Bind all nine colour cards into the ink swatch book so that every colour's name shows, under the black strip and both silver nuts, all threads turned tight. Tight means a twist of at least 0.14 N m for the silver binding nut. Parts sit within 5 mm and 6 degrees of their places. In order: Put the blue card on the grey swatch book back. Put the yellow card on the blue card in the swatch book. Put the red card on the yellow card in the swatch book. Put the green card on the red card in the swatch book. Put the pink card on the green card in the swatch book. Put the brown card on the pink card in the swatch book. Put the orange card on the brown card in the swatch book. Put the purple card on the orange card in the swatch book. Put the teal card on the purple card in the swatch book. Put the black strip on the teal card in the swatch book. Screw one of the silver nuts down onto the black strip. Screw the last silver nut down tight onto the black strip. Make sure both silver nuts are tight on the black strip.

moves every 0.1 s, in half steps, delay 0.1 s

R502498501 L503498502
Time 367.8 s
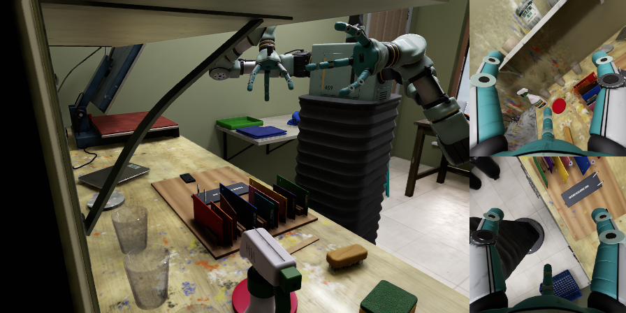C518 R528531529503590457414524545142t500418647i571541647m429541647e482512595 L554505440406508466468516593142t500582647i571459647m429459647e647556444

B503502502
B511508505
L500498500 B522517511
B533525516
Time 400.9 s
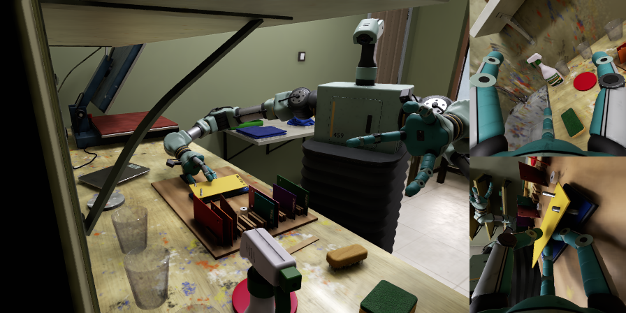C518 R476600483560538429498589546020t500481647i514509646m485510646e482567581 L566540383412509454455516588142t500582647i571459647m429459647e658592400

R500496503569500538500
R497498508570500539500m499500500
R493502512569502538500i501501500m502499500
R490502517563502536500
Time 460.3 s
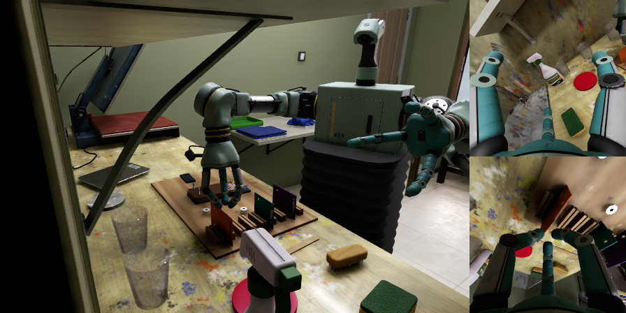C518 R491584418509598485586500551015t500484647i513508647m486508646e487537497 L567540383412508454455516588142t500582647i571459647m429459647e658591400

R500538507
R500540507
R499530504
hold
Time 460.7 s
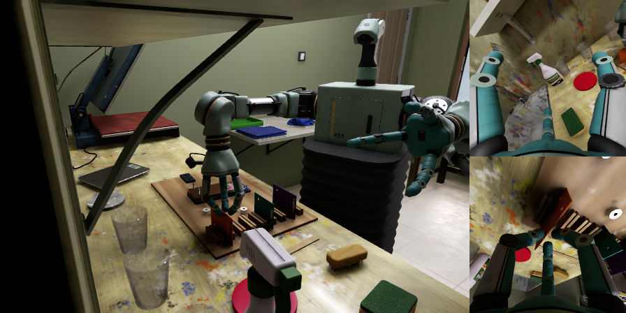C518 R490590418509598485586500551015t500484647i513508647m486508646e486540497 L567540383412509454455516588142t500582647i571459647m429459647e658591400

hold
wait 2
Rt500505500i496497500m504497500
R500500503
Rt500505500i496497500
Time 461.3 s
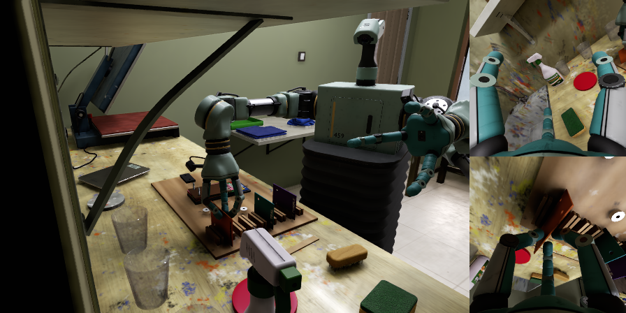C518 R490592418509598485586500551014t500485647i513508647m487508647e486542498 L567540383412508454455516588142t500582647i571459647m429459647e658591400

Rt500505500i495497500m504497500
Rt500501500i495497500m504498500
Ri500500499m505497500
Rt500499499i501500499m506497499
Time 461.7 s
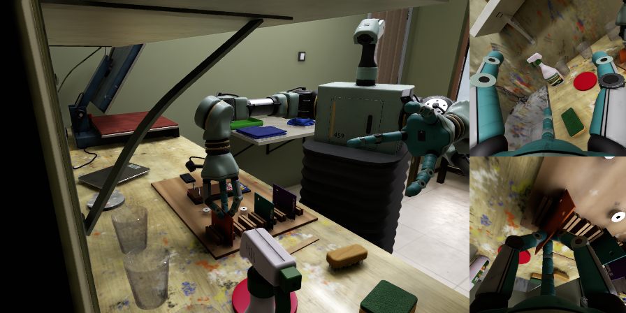C518 R490592418509598485586500551005t500490647i509505648m491506647e486542498 L567540383412508454455516588142t500582647i571459647m429459647e658591400

Rt500505498i495497498m504498498
Rt500510495i488493494m509494493
R502498504t500515493i482490490m514491489
Ri483489488m516490488
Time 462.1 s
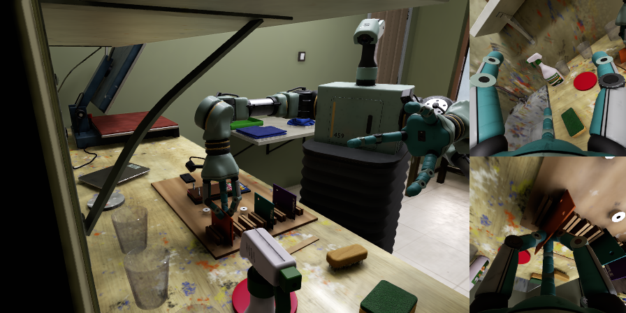C518 R490592418509598485586500551001t500490647i507505647m494505647e486542498 L567540383412509454455516588142t500582647i571459647m429459647e658591400

Rt500514493i484490489m515490489
hold
hold
R500482503
R499464504500498500500
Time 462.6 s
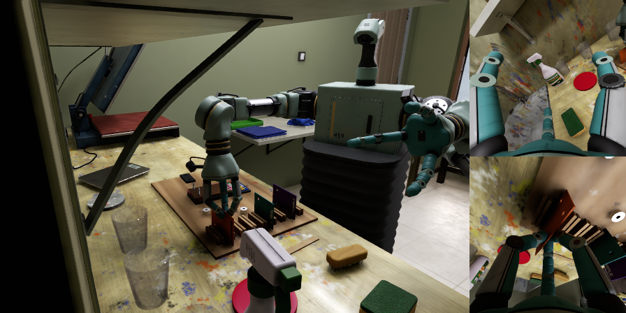C518 R490592418509598485586500551000t500491647i506504646m494504646e486542498 L567540383412508454455516588142t500582647i571459647m429459647e658591400

R496438512499494502500
R490424527498486503500
R469430562490464503500
R449448599482440504500
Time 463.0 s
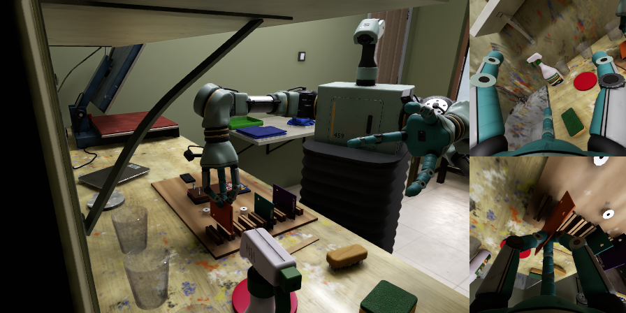C518 R489583420508598484584502554000t500491647i506504646m494504646e486537499 L567540383412508454455516588142t500582647i571459647m429459647e658591400

R434476633470422500500
R430494649460416498500
R434510655450416490500
R439516651441420486500m514490490
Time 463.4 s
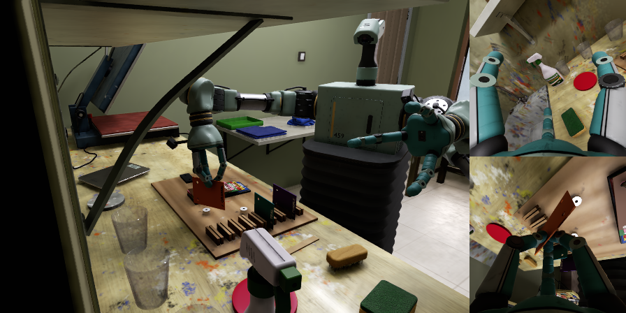C518 R480579439516595474556513582000t500491647i506504646m494504646e476537520 L567540383412508454455516588142t500582647i571459647m429459647e658591400

R449520644434428481500
R458522635428436480500
R468522625422446478500
R476522614418454480500
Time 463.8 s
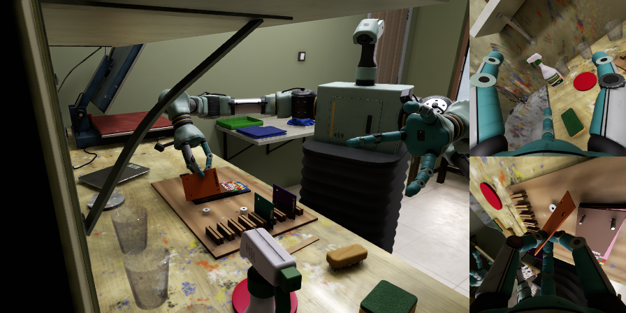C518 R472582461540579453524540588000t500491647i506504646m494504646e472548551 L566540383412509454455516588142t500582647i571459647m429459647e658592400

R487520599417464481500
R494518585415474484500
R502516571417484488500
R511516560417490491500
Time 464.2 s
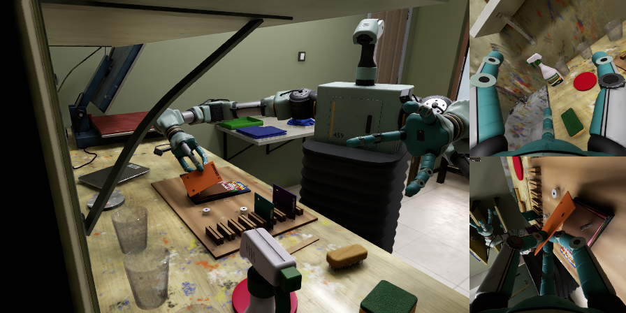C518 R470585476558547434515574566000t500491647i506504646m494504646e476557571 L566540384412509454455516588142t500582647i571459647m429459647e658592400

R514518548425496494500
R518520536435500497500
R518522523450504498500
R515524513464504501500
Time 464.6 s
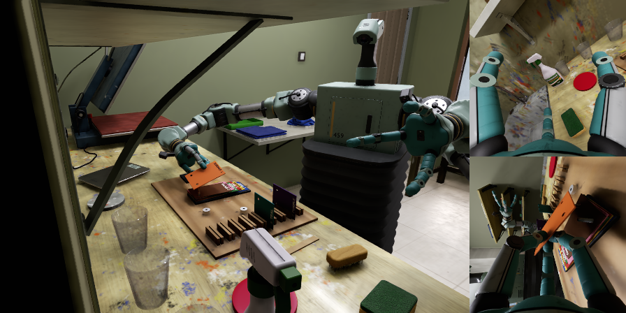C518 R472588484561516423517593533000t500491647i506504646m494504646e481563581 L566540384412509454455516588142t500582647i571459647m429459647e658592400

R510518507477504501500
R508510503t499514493m513491491
Rt499514493i484489489
Rt499514493
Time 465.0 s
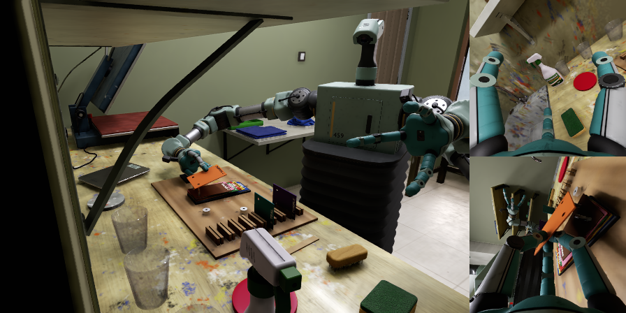C518 R473591485560506420517596520000t500491647i506504646m494504646e483566583 L566540383412509454455516588142t500582647i571459647m429459647e658592400

Rt499513492
Rt499514492
Rt499514492
Rt499513492
Rt498513492i484489488
Rt498513492
R506496499t498514493
Rt498514492
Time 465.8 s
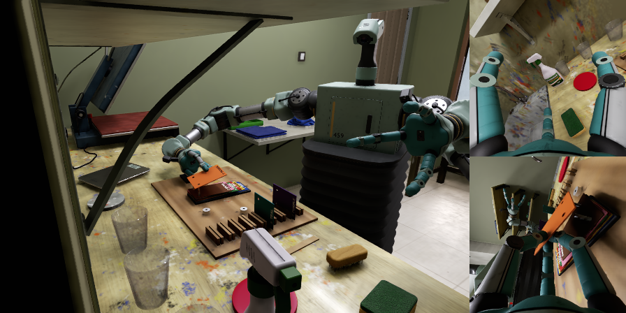C518 R473591485560506420517596520000t500491646i505504646m494504646e483566583 L566540383412509454455516588142t500582647i571459647m429459647e658592400

Rt498514493i484489489m515491489
Rt498514492
R503496500t498514492i485489489
Rt498514493
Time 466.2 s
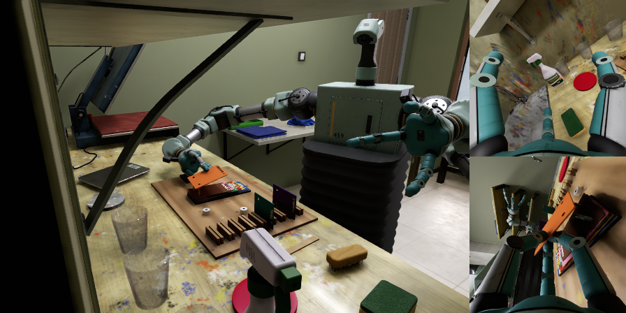C518 R473591485560506420517596520000t500491646i506504646m494504646e483566583 L566540383412509454455516588142t500582647i571459647m429459647e658592400

Rt498514493
R504500498497500500500
R504504495496502499500
R504508495493504500500
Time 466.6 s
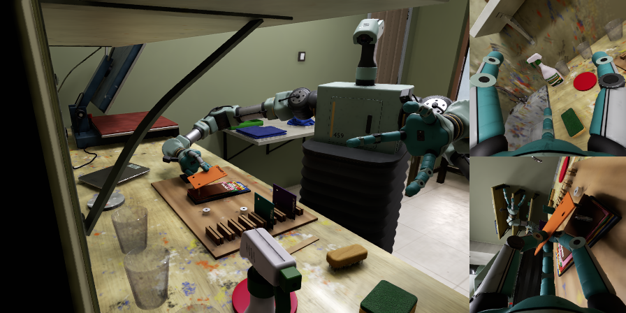C518 R473591484560506420517597519000t500491647i506504646m494505646e483566583 L566540383412509454455516588142t500582647i571459647m429459647e658592400

R504508495
hold
hold
hold
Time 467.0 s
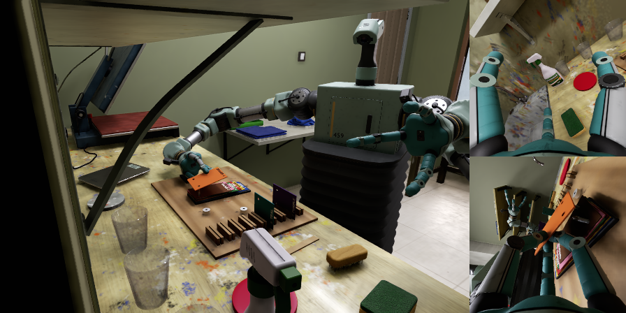C518 R473592484558503419518597516000t500491647i506504646m494505646e483568582 L566540383412509454455516588142t500582647i571459647m429459647e658592400

hold
R500500503501500498500
R500504503
R500510503
R502514501503500500500
R502516501504500501500
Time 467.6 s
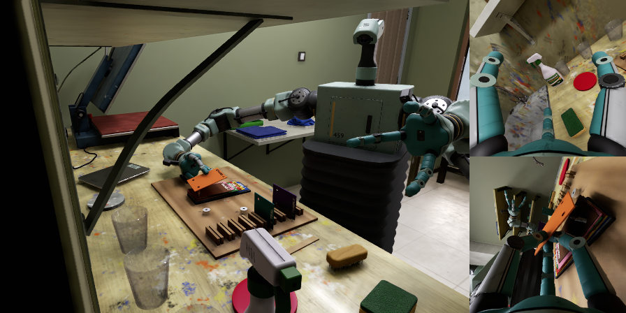C518 R473593484558503419518597517000t500491647i506504646m494505646e483568582 L566540383412509454455516588142t500582647i571459647m429459647e658592400

R502514501506500502500
R504510501505500504500
hold
Rt500513492i484490489
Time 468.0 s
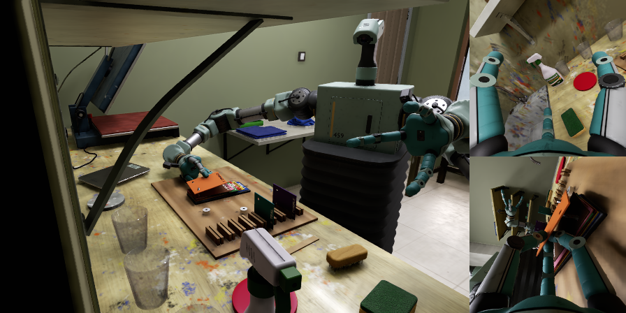C518 R473596484558505419518596519000t500491647i506504646m495505646e483569581 L566540383412509454455516588142t500582647i571459647m429459647e658592400

R502498501m514490490
hold
hold
hold
